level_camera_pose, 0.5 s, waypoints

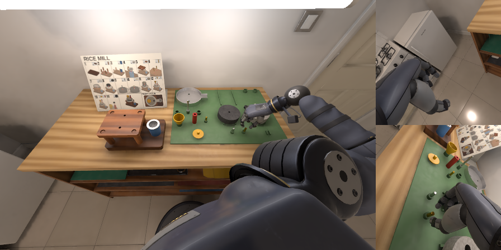R 293 487 381, 0 100 0, -97 0 25, 11, tips 15 28 124, 15 65 126, 6 44 74, -10 40 66, -21 39 60. L -555 352 -145, 0 100 0, 89 0 -46, 37, tips 15 -11 124, 15 -83 125, 6 -44 74, -10 -40 66, -21 -39 60. Base. Head -34 52. Camera 552, 0 78 62, 100 0 0
R573622345500600500403500525011t500500500i500500500m500500500r500500500l500500500 L361588214500600500589500454037t500500500i500500500m500500500r500500500l500500500 B500500500 E500500

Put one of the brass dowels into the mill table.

R573627345500600500403500525011t500501500i500501500m500500501l501500500 Lm500500499l499500499
